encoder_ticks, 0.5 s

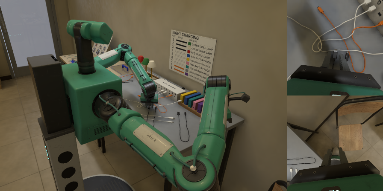R joints 122 90 -101 125 -91 102 -112, 427 -485 216, 21 -14 -97, -57 -82 0, 25. L joints 98 22 -113 120 71 -95 150, 490 120 24, 31 40 -86, 78 -63 -1, 28. Torso joints 536. Base. Camera -223 -883 723, 49 74 -45, 83 -55 1
3440,3074,904,3472,1009,3214,775,25,3163,2298,759,3411,2859,965,3759,28,536,0,0,2048

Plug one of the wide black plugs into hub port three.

3438,3075,902,3472,1006,3210,775,25,3153,2294,744,3407,2841,981,3762,28,538,0,0,2048
